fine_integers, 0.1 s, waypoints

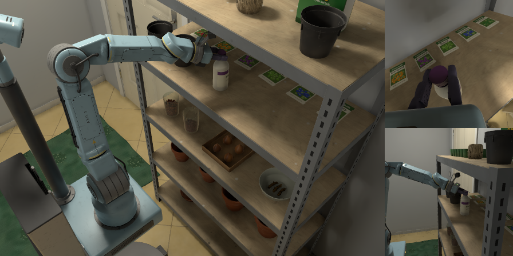R 576 6 143, 83 -44 -35, -46 -89 1, 28. Base. Camera -172 -716 901, 44 52 -73, 76 -65 -2
57571,599,14305,23042,-5554,15992,2815,0,0,0

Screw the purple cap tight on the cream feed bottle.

57090,962,14353,20525,-9138,14219,129,19,2,-1
